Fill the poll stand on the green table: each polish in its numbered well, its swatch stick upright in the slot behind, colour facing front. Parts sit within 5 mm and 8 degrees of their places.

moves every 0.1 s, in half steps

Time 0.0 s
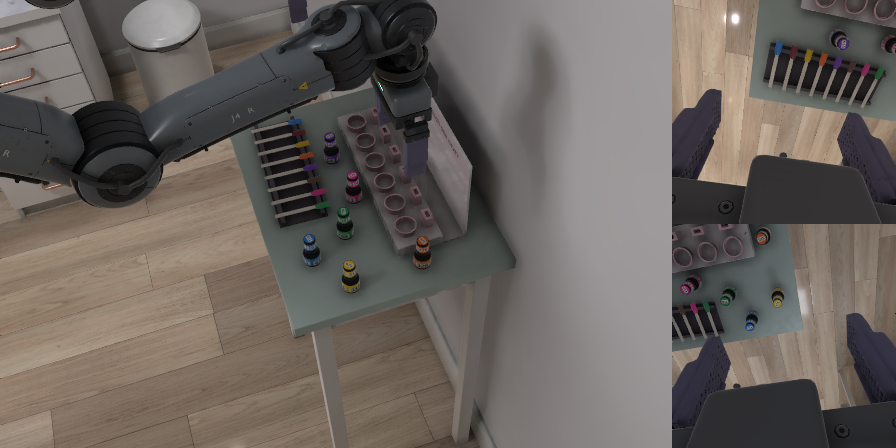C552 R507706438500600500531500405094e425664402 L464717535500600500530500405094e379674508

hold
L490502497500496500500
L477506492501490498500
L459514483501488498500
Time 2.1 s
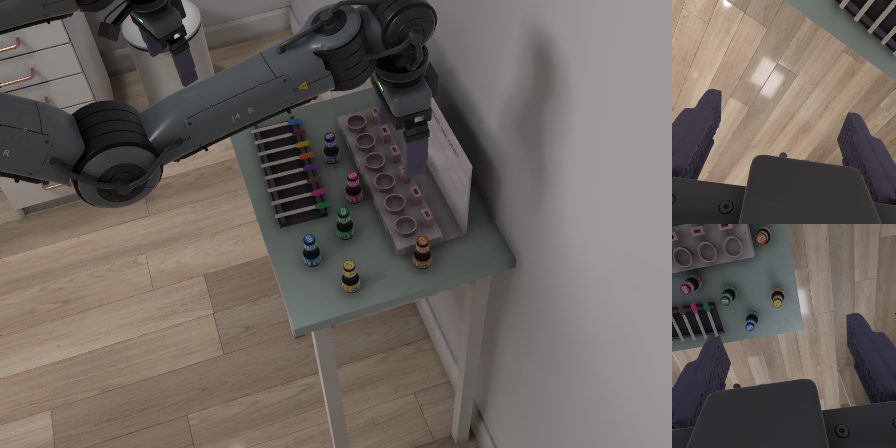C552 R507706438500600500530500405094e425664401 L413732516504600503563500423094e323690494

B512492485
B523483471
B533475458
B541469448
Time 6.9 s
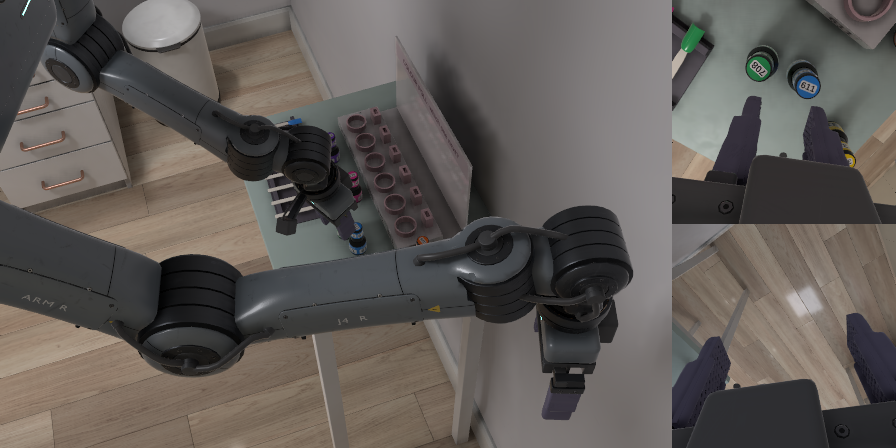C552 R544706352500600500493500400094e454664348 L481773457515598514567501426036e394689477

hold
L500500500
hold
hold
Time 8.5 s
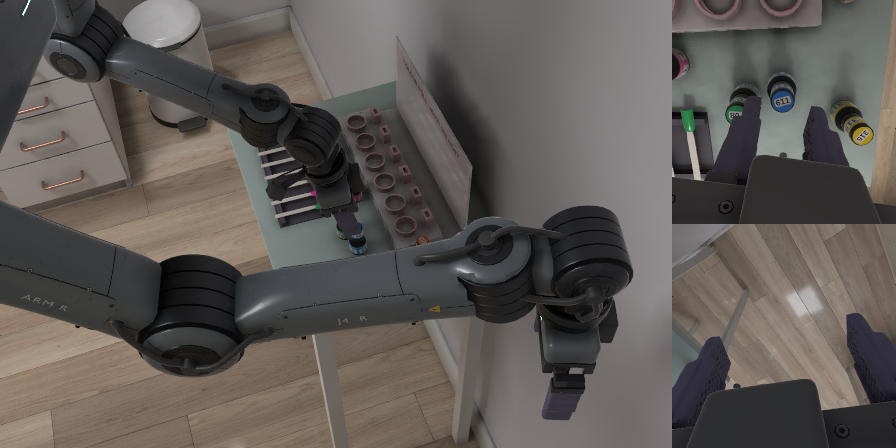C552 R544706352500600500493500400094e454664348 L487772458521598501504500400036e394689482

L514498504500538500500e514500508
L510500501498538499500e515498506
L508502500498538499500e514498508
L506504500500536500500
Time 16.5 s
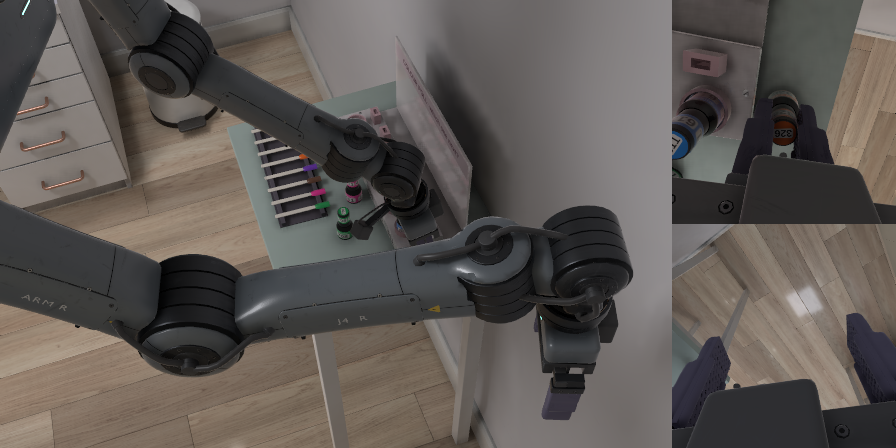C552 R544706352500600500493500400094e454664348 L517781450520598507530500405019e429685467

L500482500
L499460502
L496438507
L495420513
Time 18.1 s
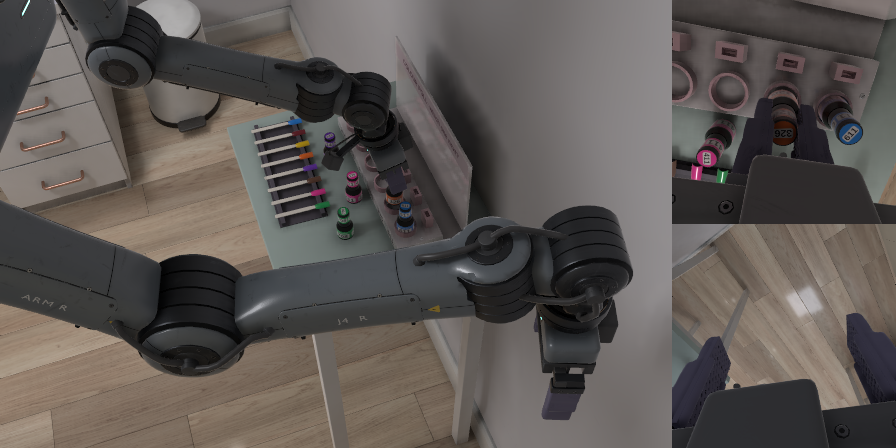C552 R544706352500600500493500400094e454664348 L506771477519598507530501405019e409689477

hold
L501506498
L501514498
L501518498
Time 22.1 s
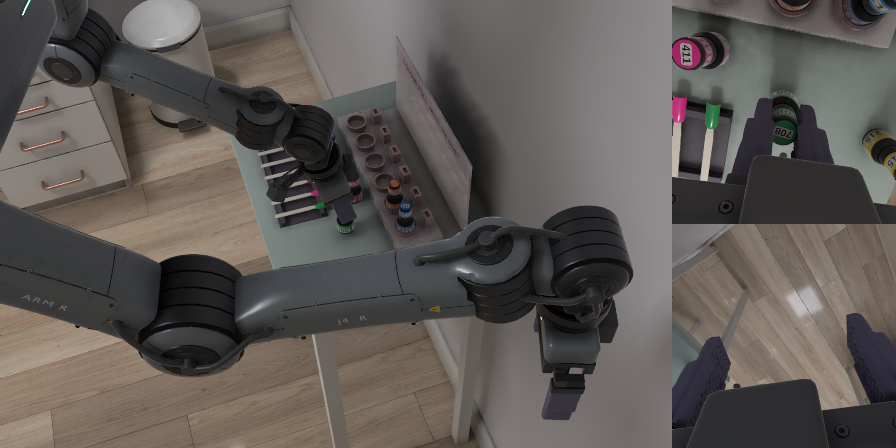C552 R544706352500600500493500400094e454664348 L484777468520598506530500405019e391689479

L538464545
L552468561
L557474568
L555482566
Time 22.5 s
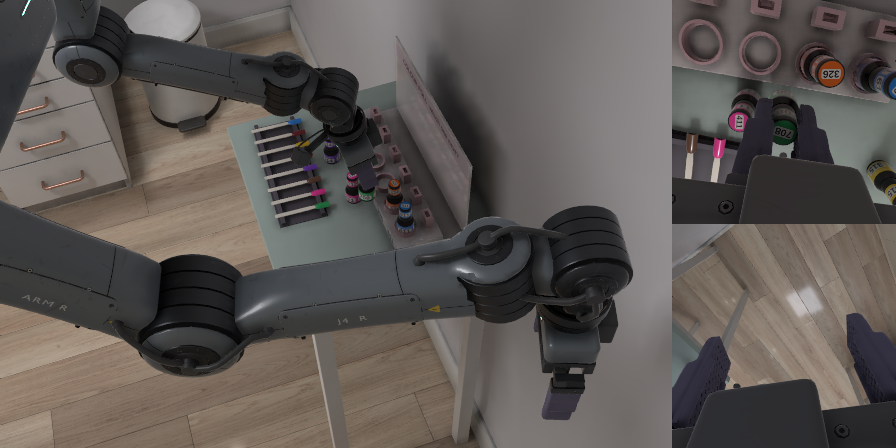C552 R544706352500600500493500400094e454664348 L495771482520598506530500405019e397689479

L549488558
L533500542
L517508523
L506508510
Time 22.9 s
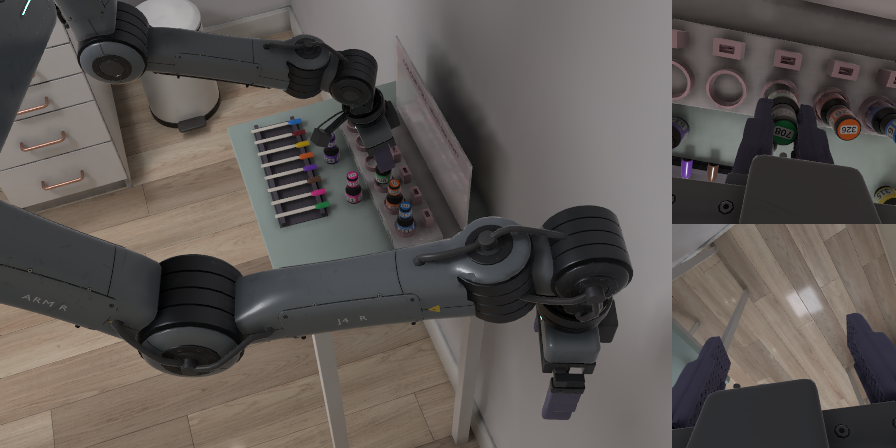C552 R544706352500600500493500400094e454664348 L502771490520598506530500405019e405689480

hold
hold
hold
L500506500
L502514501
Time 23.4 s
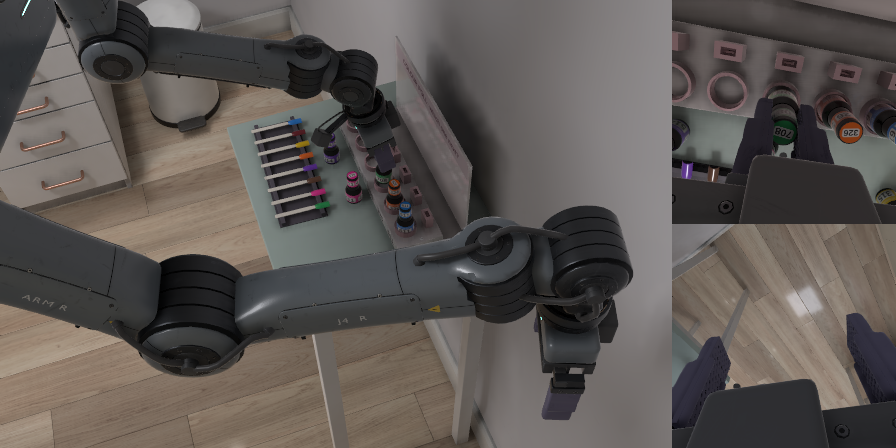C552 R544706352500600500493500400094e454664348 L502772490520598506530500405019e405689481

L502520501
L500522500500500500516
L500514500
L500506500
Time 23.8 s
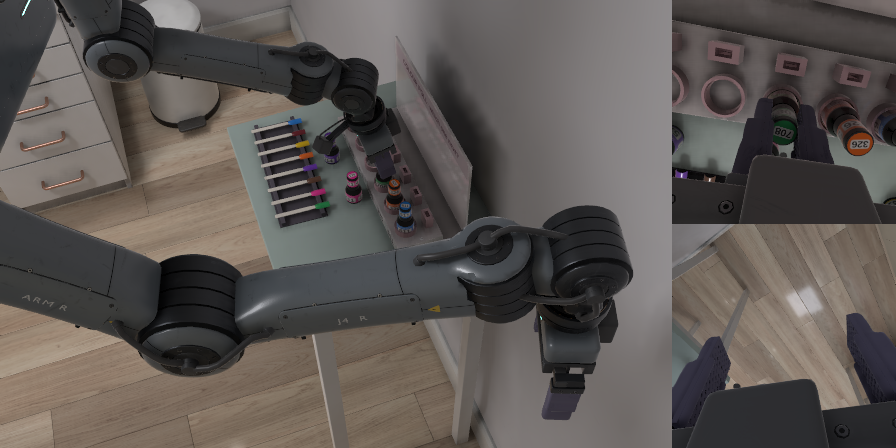C552 R544706352500600500493500400094e454664348 L502776490520598506530500405020e407689481

hold
hold
hold
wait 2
L500482500
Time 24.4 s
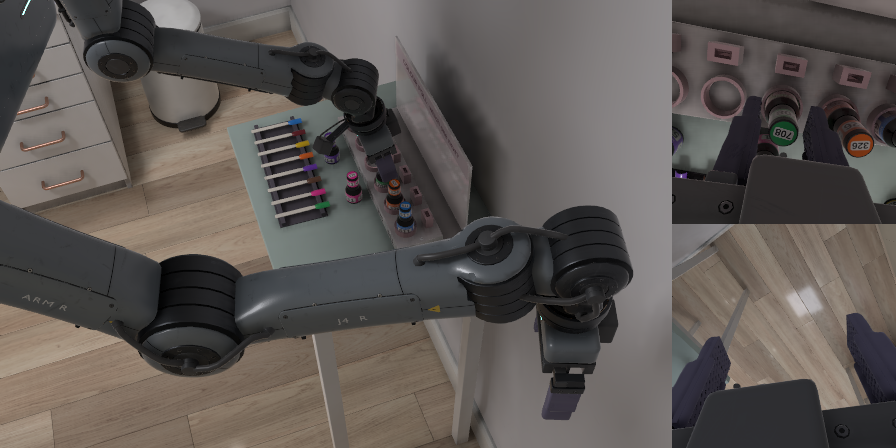C552 R544706352500600500493500400094e454664348 L502776490520598506530500405035e407689481

L498462499
L482456497
L465460493
L443488487
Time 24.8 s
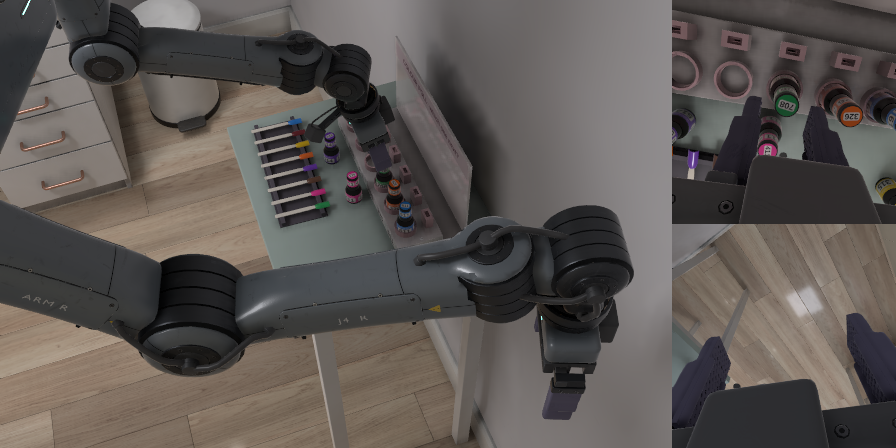C552 R544706352500600500493500400094e454664348 L498767489520598506530500405035e400689480

L434516485
L449532491
L478534496
L496520501
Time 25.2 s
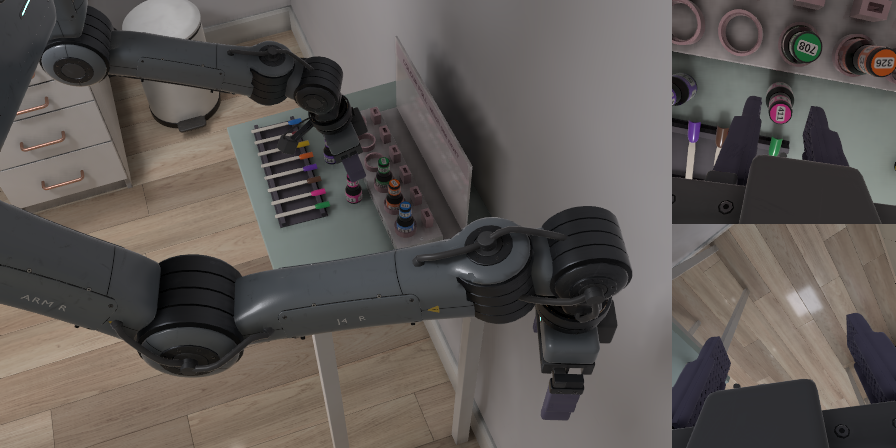C552 R544706352500600500493500400094e454664348 L488772487520598506530500405035e392689480

L498508499
hold
hold
L500514500
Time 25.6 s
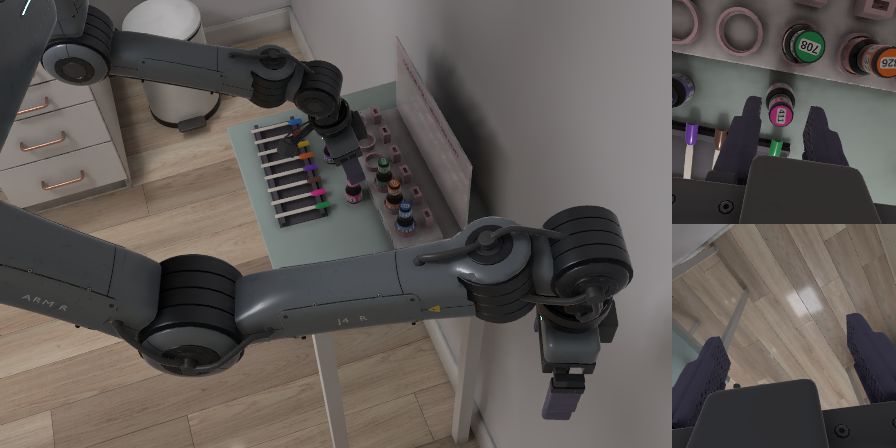C552 R544706352500600500493500400094e454664348 L488773487520598506530500405035e392689480

L498530501
L498534501
L500530500500500500479
L500520500
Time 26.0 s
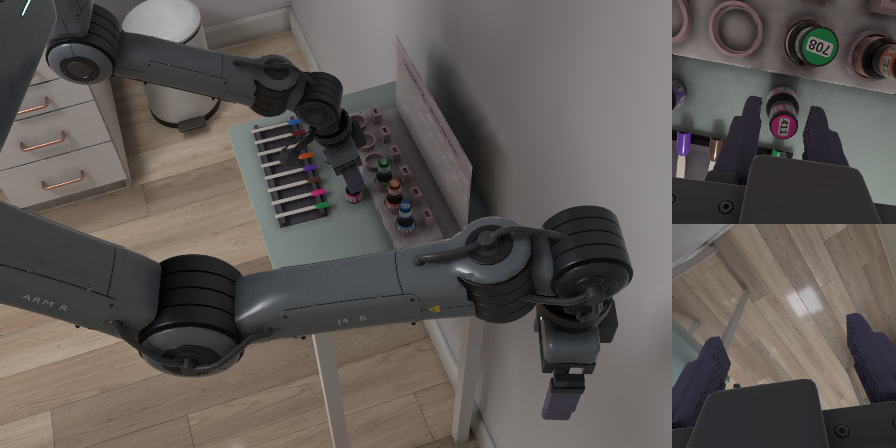C552 R544706352500600500493500400094e454664348 L487780487520598506530500405035e394689481

L498508499
L500502500
hold
hold
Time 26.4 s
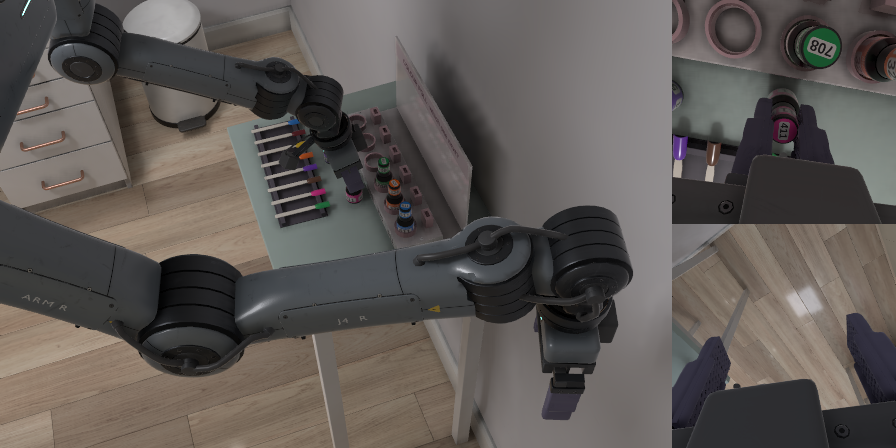C552 R544706352500600500493500400094e454664348 L487781487520598506530500405020e395689481

hold
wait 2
L499482502
L502462507
L515446522
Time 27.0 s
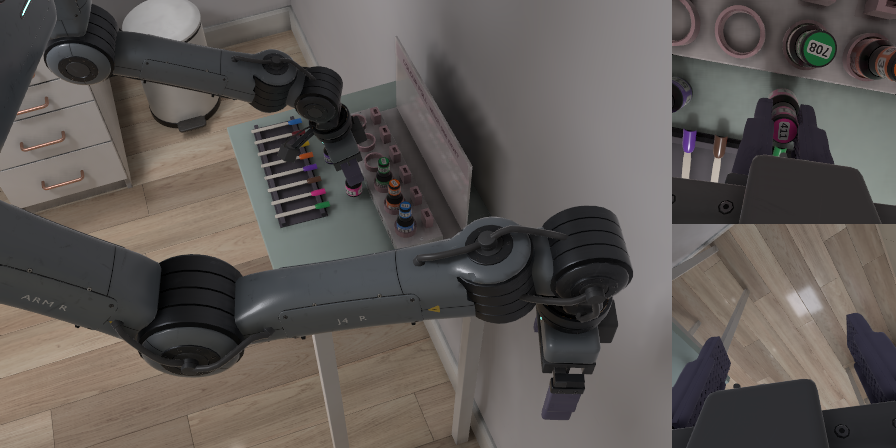C552 R544706352500600500493500400094e454664348 L488776489520598506530500405020e393689481

L529440541
L541454558
L542482563
L531506547
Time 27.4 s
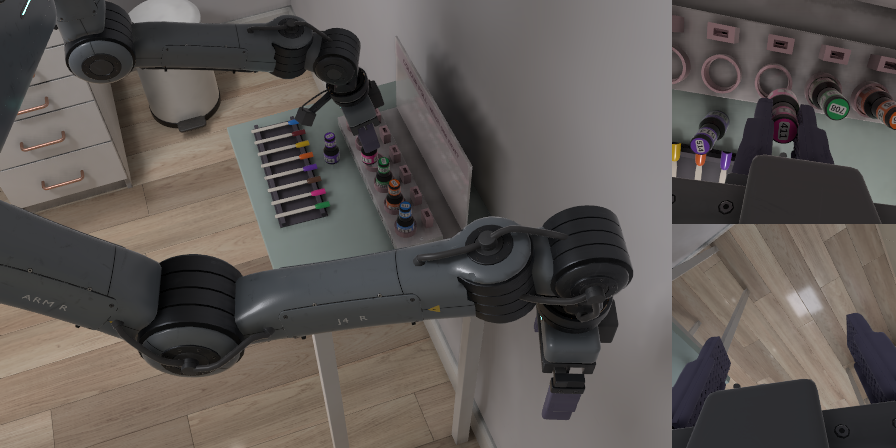C552 R544706352500600500493500400094e454664348 L496768501520598506530500405020e399689481

L516520527
L506518510
hold
hold
hold
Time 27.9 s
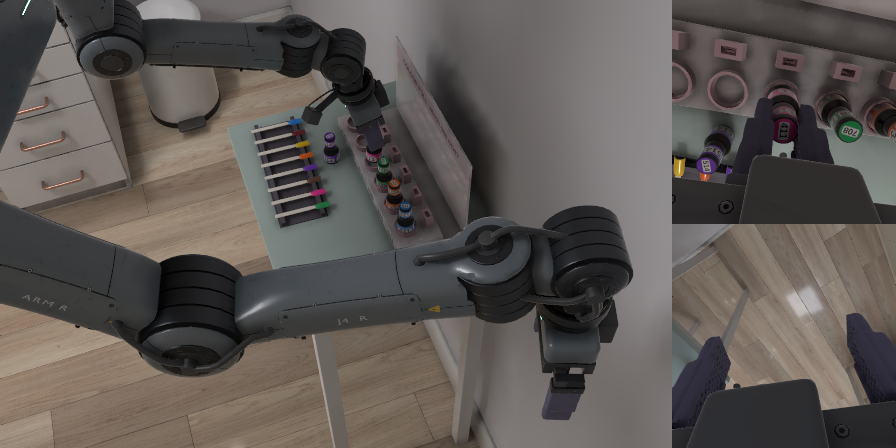C552 R544706352500600500493500400094e454664348 L497771503520598506530500405020e403689483

L500506500
L500512500502500501500
L500518500
L500522500500500500516
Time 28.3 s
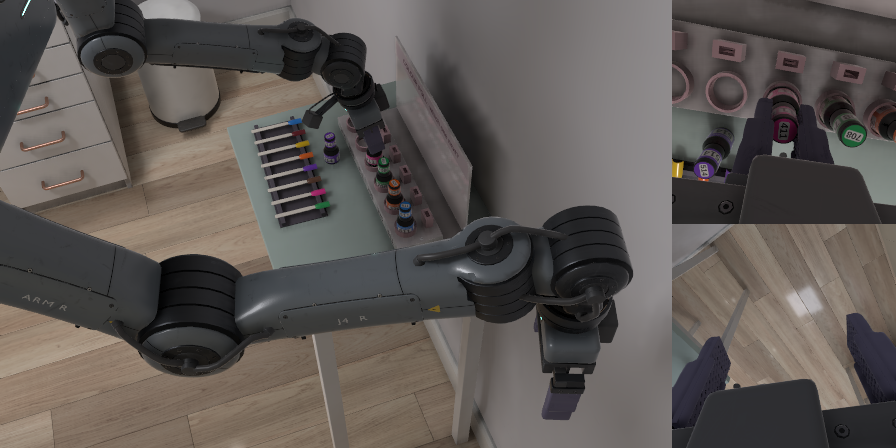C552 R544706352500600500493500400094e454664348 L497774503520598507530501405020e404688484

L500516500
hold
hold
hold
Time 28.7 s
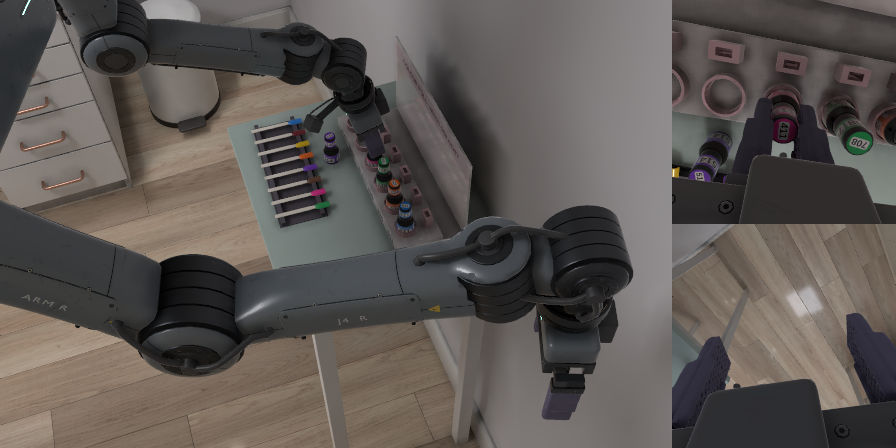C552 R544706352500600500493500400094e454664348 L497776503520598507530501405026e404688484

hold
hold
hold
L500484500
L501466498
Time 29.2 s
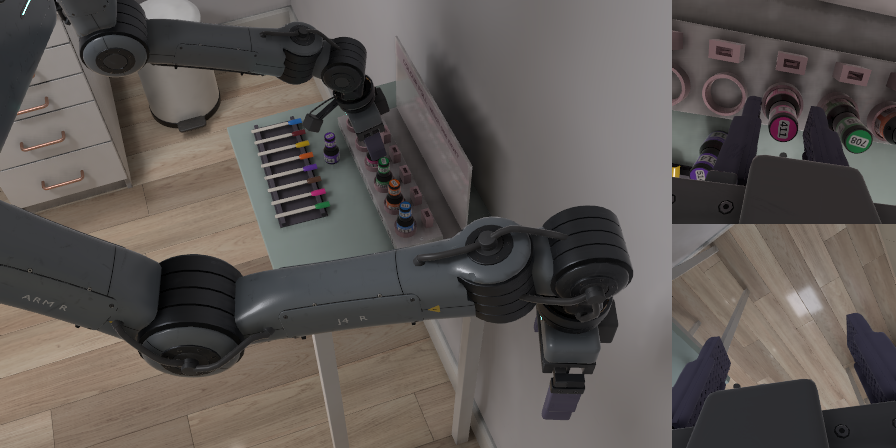C552 R544706352500600500493500400094e454664348 L497774503520598507530501405036e404688484

L500446494
L496434482
L491442456
L487460431
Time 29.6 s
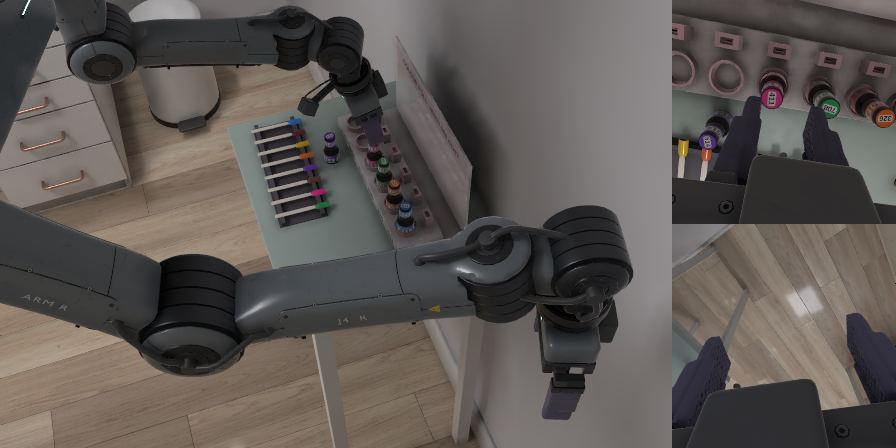C552 R544706352500600500493500400094e454664348 L497762498520598507530501405036e399689480

L484482411
L483498405
L482512402e483496516
L482520402
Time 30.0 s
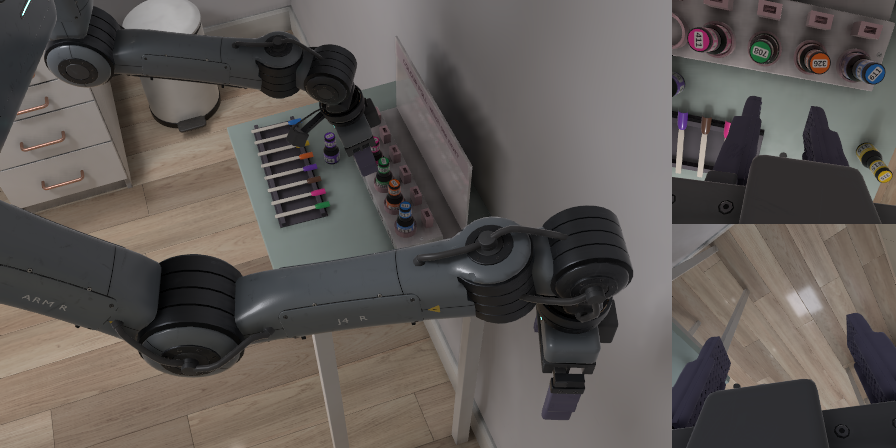C552 R544706352500600500493500400094e454664348 L493760477520598507530501405036e394689480

L482524404
L484524403
L483526405
L483528407
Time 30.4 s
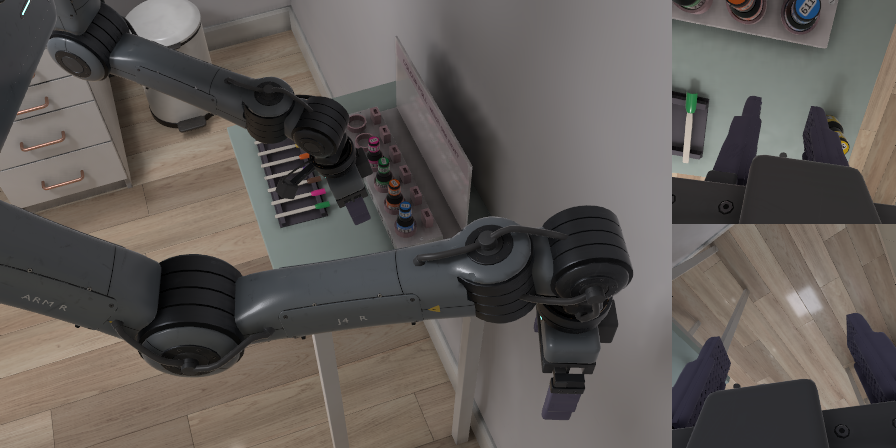C552 R544706352500600500493500400094e454664348 L489766456520598507530501405036e396689482

L485528415
L486526426
L491524448
L495522472
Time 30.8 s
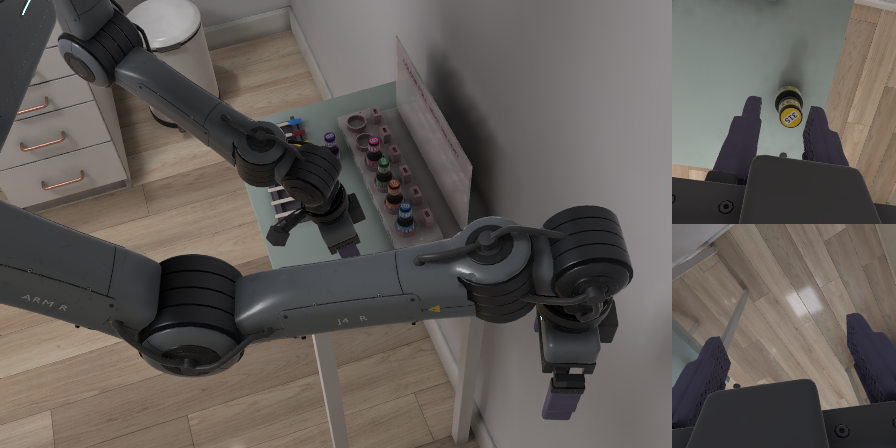C552 R544706352500600500493500400094e454664348 L486772440520598507530501405036e401689479

L499512489
hold
hold
L500516500
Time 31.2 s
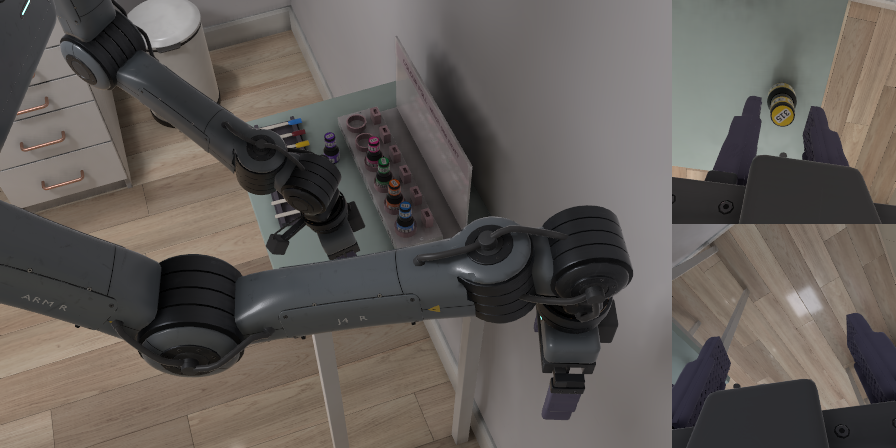C552 R544706352500600500493500400094e454664348 L486773439520598507530501405036e401689478

L500532500498500499500
L501534498
L500530500500500500479
L500520500
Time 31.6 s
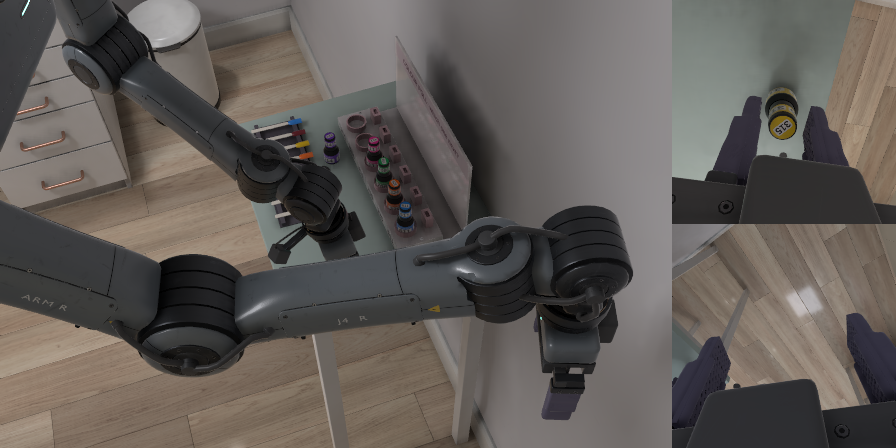C552 R544706352500600500493500400094e454664348 L485780439520598506530500405036e403690476

L500508500
L500502500
hold
hold
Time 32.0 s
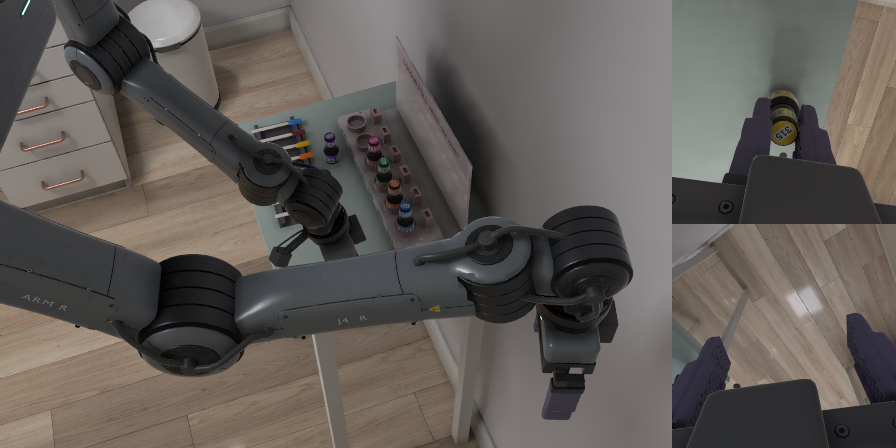C552 R544706352500600500493500400094e454664348 L486781439520598506530500405020e403690475

hold
hold
hold
L501484504
L501470513
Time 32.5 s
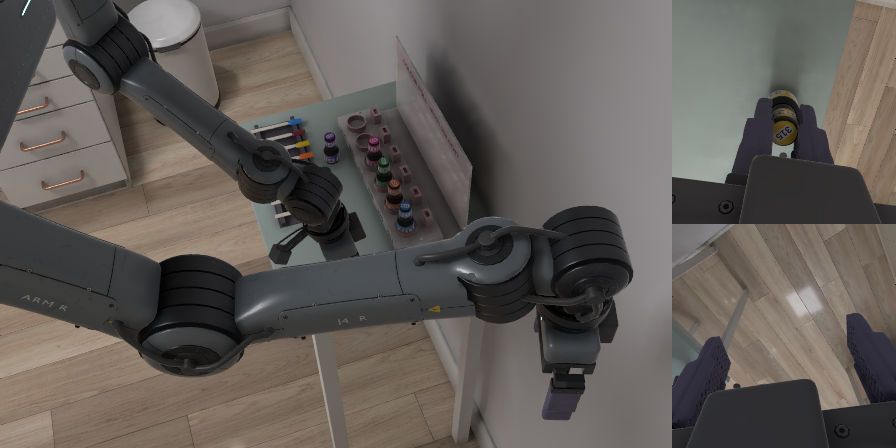C552 R544706352500600500493500400094e454664348 L486779439520598506530500405020e403690476

L500466539
L502468565
L504470586
L504474596
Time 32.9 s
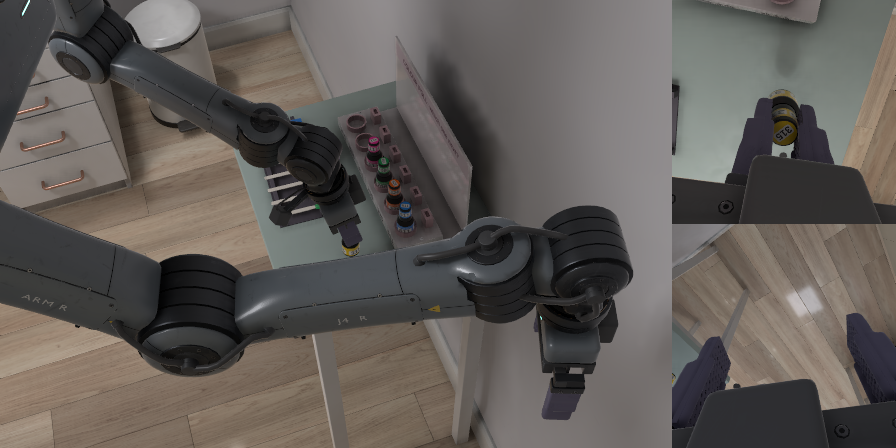C552 R544706352500600500493500400094e454664348 L486772454520598506530500405020e397689481

L504478602e469494523
L504482602
L504486602
L505490600
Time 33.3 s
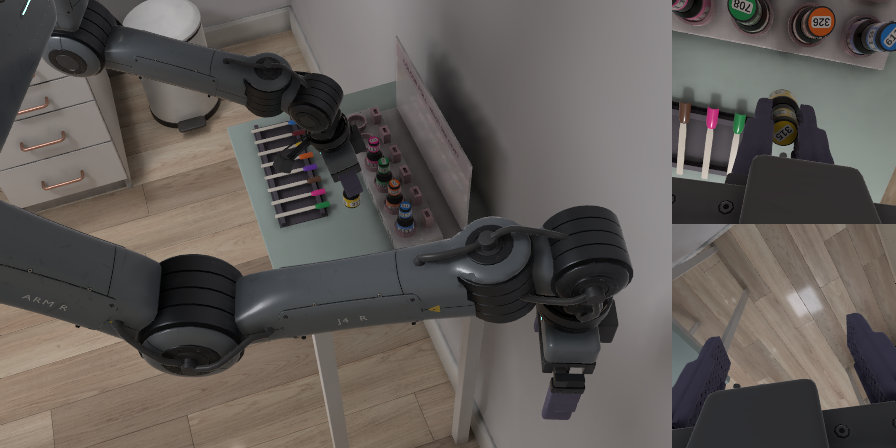C552 R544706352500600500493500400094e454664348 L487768477520598506530500405020e391688484

L504492602
L504492604
L504496604
L506498605
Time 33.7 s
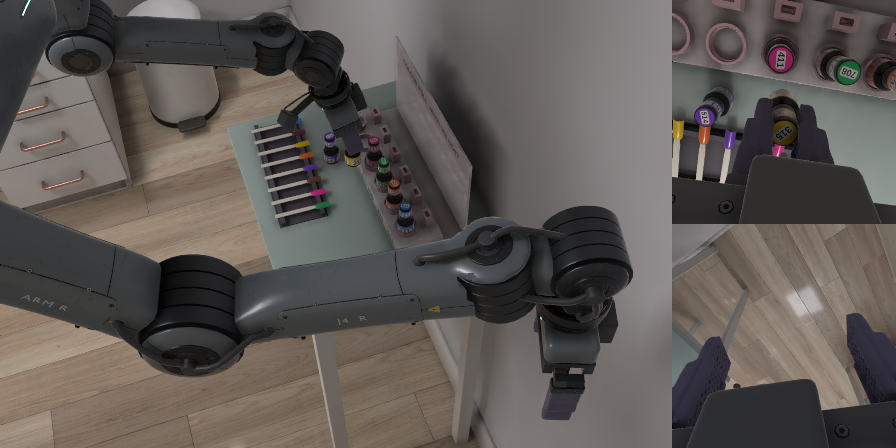C552 R544706352500600500493500400094e454664348 L488767500520598506530500405020e392688484

L506502605
L505504600
L502506594
L503510583
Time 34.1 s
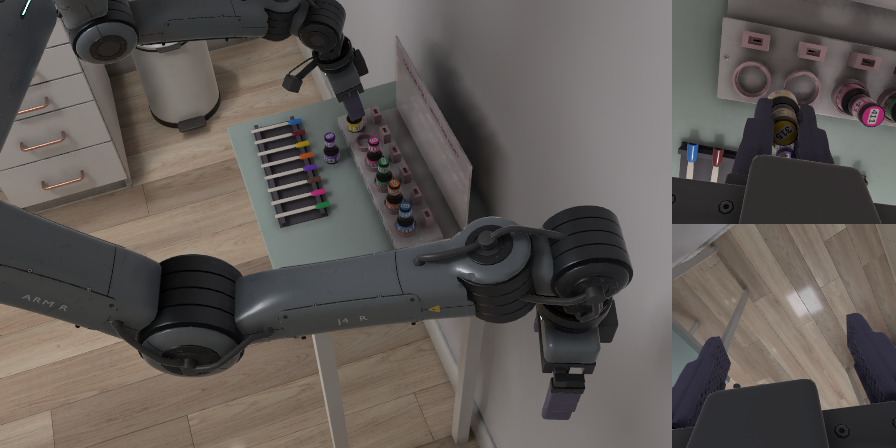C552 R544706352500600500493500400094e454664348 L489769522520598506530500405020e399687490

L503514559
L502516533
L501512513
L499504504
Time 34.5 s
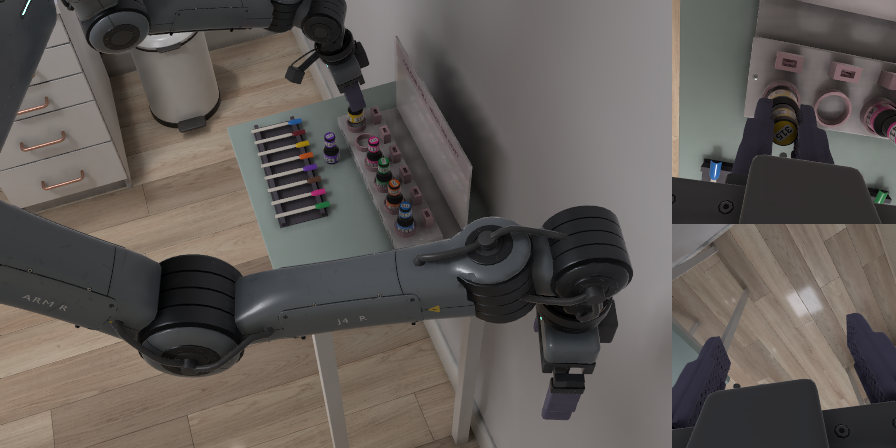C552 R544706352500600500493500400094e454664348 L489771529520598506530500405020e403686494

hold
hold
L500506500501500498500
L500512500
L501520498
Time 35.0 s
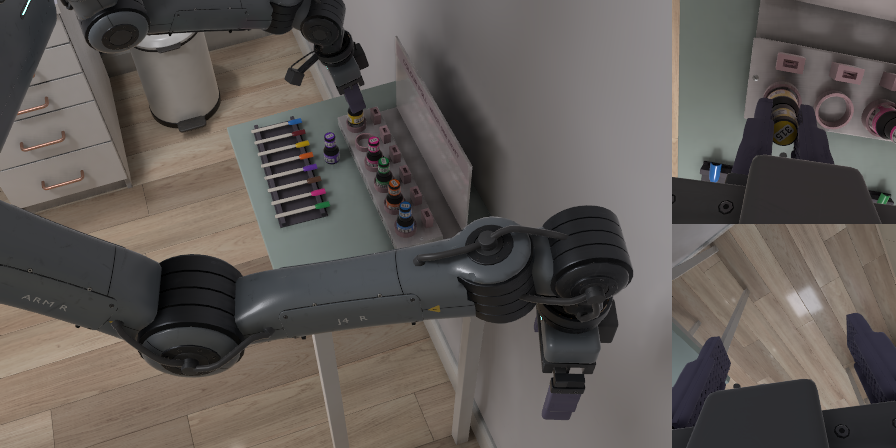C552 R544706352500600500493500400094e454664348 L489773529521598507530500405020e402686494

L501522498500500500516
L500514500
L499506502
hold
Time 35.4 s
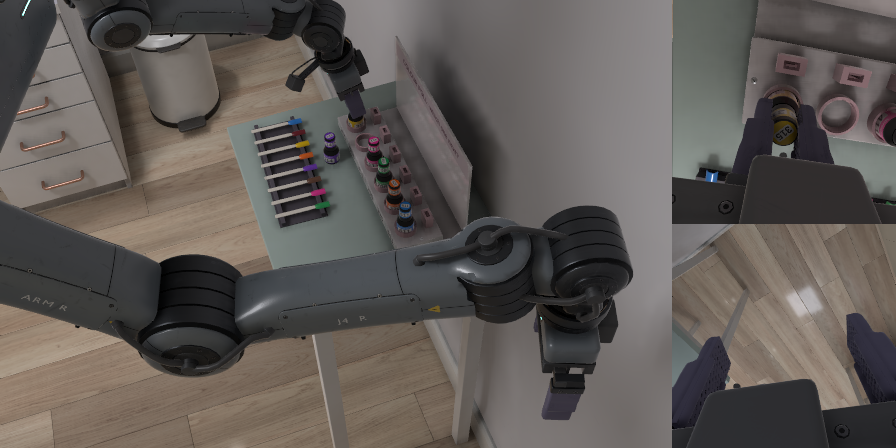C552 R544706352500600500493500400094e454664348 L489776529521598507530500405020e403686495

hold
hold
hold
hold
L498482499
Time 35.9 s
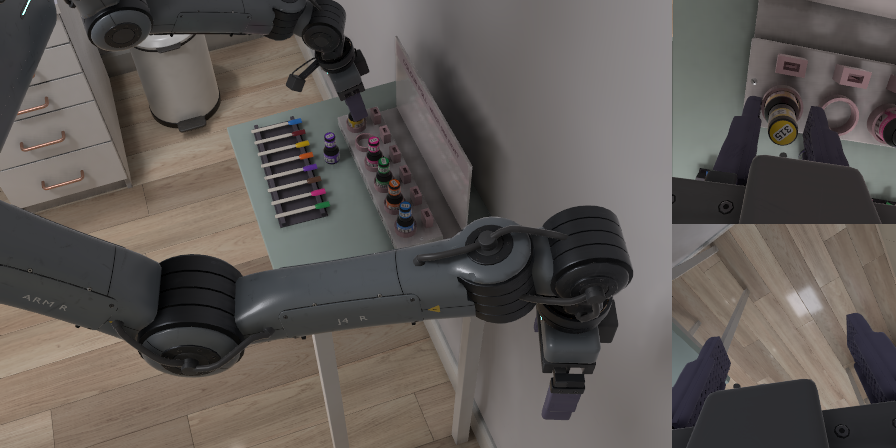C552 R544706352500600500493500400094e454664348 L490776529521598507530500405036e403686495

L499464498
L494458492
L486462482e474504489
L469478459
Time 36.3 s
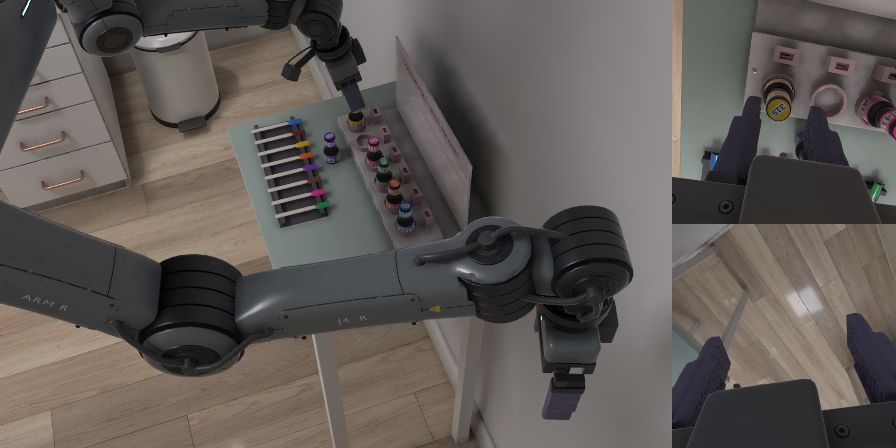C552 R544706352500600500493500400094e454664348 L488767527521598507530500405036e399686493

L455496441
L451512434499500502500
L458520446
L476528467
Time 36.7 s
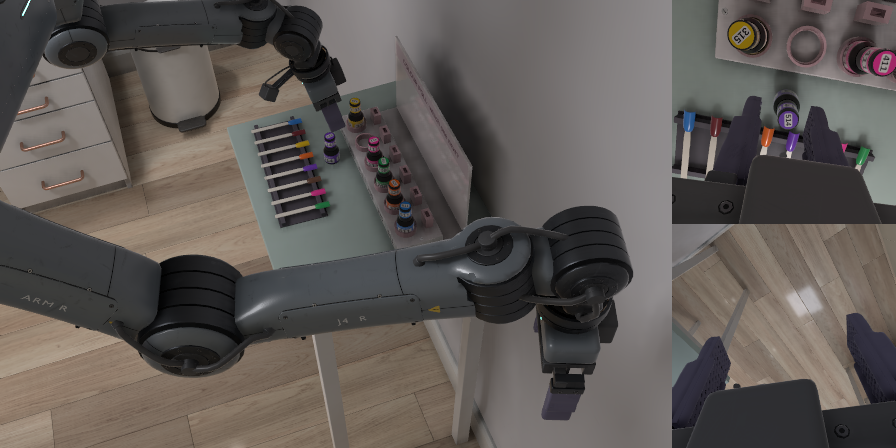C552 R544706352500600500493500400094e454664348 L478769514520598507530500405036e387687487

L491532487
L498520499
hold
hold
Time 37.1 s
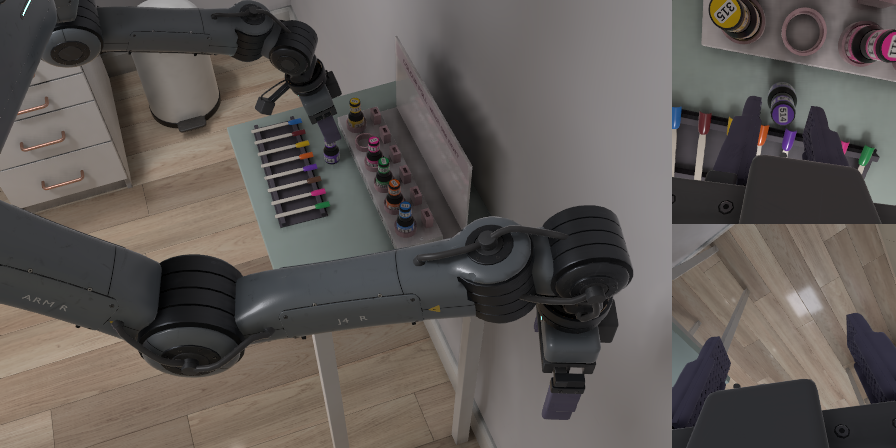C552 R544706352500600500493500400094e454664348 L477773512520598507530500405036e386686488

L502516501
L502532501
L502536501
L500530500500500500479
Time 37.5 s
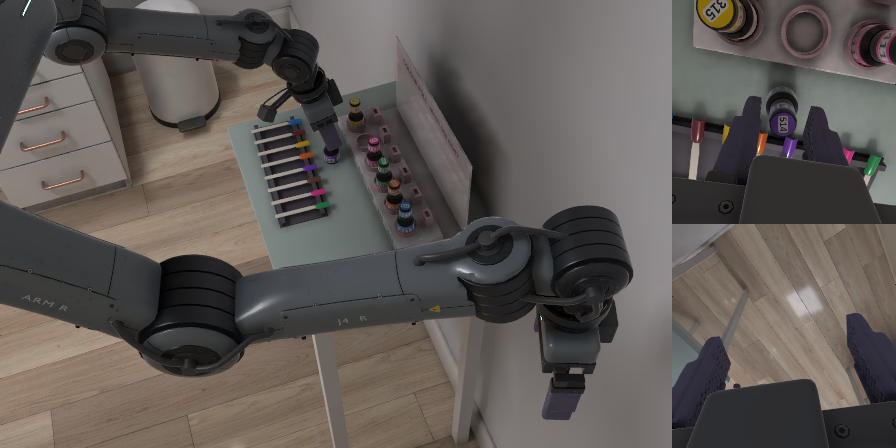C552 R544706352500600500493500400094e454664348 L477779512520598507530500405036e388686489

L500518500
L500508500
hold
L500500500
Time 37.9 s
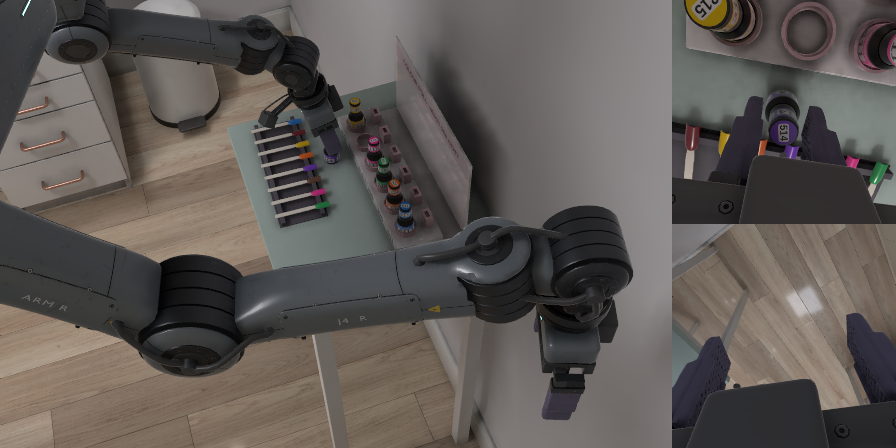C552 R544706352500600500493500400094e454664348 L477781512520598507530500405026e389687489

hold
hold
hold
hold
L504484501
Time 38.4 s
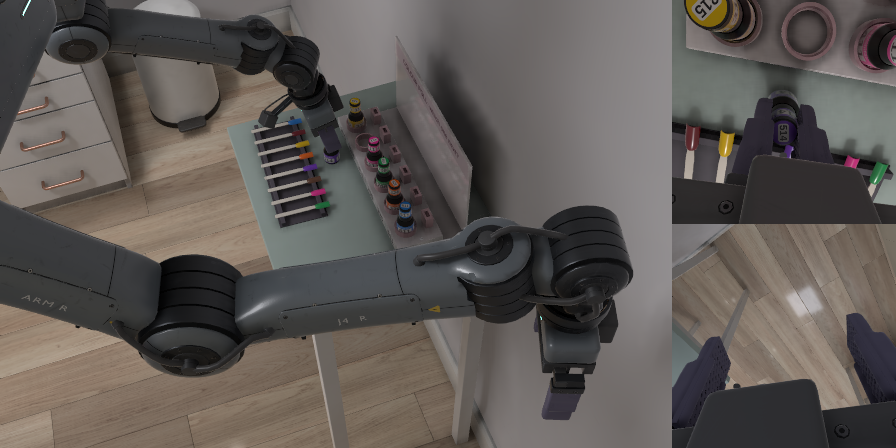C552 R544706352500600500493500400094e454664348 L477781512520598506530500405019e389687489

L510468503
L525454507
L543446509
L561454512
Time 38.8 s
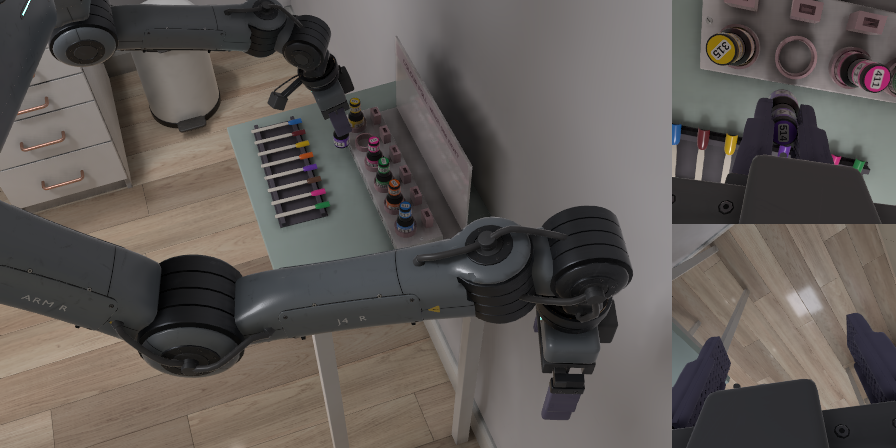C552 R544706352500600500493500400094e454664348 L484771514520598507530500405019e391687489

L567474513
L551500511
L527516507
L508516502
